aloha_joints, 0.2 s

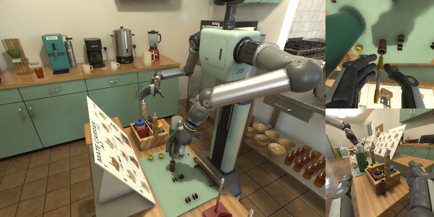R joints -21 36 13 111 -53 28 115, 449 -198 188, 50 87 -3, 87 -50 -1, 126, tips 0 -75 145, 23 74 147, 0 74 147, -23 74 147. L joints 96 63 -119 113 -43 -17 32, 547 285 118, 40 -16 -90, 22 97 -8, 17, tips 0 18 145, 23 -16 147, 0 -16 146, -23 -16 147. Torso joints 775. Base. Camera 851 810 682, -38 -79 -48, -90 43 0
[1.674, 1.097, -2.081, 1.981, -0.754, -0.303, 0.558, 0.13, 0.000, 0.018, 0.145, 0.023, -0.016, 0.147, 0.000, -0.016, 0.146, -0.023, -0.016, 0.147, -0.359, 0.621, 0.220, 1.933, -0.927, 0.485, 2.001, 1.00, 0.000, -0.075, 0.145, 0.023, 0.074, 0.147, 0.000, 0.074, 0.147, -0.023, 0.074, 0.147, 0.775, 0.000, 0.000, 0.000]

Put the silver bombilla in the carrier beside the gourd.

[1.674, 1.097, -2.081, 1.980, -0.754, -0.303, 0.558, 0.06, 0.000, 0.013, 0.145, 0.023, -0.011, 0.147, 0.000, -0.011, 0.146, -0.023, -0.011, 0.147, -0.359, 0.621, 0.220, 1.933, -0.927, 0.485, 2.002, 1.00, 0.000, -0.075, 0.145, 0.023, 0.074, 0.147, 0.000, 0.074, 0.147, -0.023, 0.074, 0.147, 0.775, 0.000, 0.000, 0.000]
